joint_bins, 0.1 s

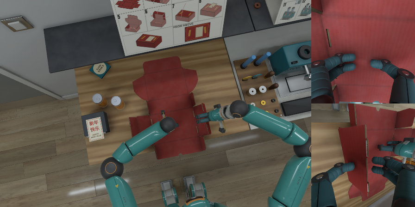R joints 95 69 -67 100 108 -69 -39, 516 -133 125, 0 43 -90, 1 90 43, 36, tips 0 -27 129, 12 26 130, -12 26 131. L joints 97 40 -78 87 -97 81 -22, 519 54 0, 1 1 -100, -1 -100 -1, 30, tips 0 23 128, 12 -24 129, -12 -24 129. Torso joints 424. Base. Camera 449 119 1193, 18 -3 -98, -20 -98 0

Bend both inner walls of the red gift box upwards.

128 126 126 129 131 136 128 70 128 128 128 128 128 128 128 128 128 127 128 128 127 128 128 128 68 128 128 128 128 128 128 128 128 128 129 128 128 128
